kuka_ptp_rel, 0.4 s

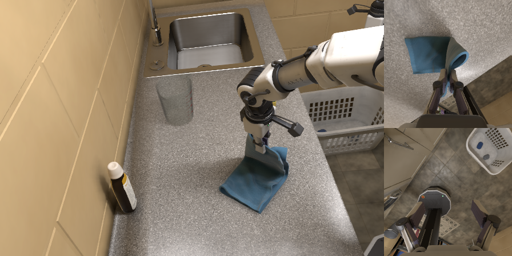R joints 142 -1 102 0 -40 0, 563 -251 98, 0 0 -100, 0 -100 0, 96. L joints 145 28 93 -17 -51 -1, 566 388 129, 1 -15 -99, 9 -98 16, 7. Torso joints 661. Camera 215 907 803, 56 -46 -69, -71 -69 -11

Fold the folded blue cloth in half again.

R: PTP_REL {A1 -0.03, A2 0.11, A3 -0.02, A4 -0.08, A5 0.01, A6 -0.02}
L: PTP_REL {A1 0.11, A2 2.79, A3 -1.54, A4 -1.13, A5 -1.50, A6 -1.48}
L: GRIP(6.5)
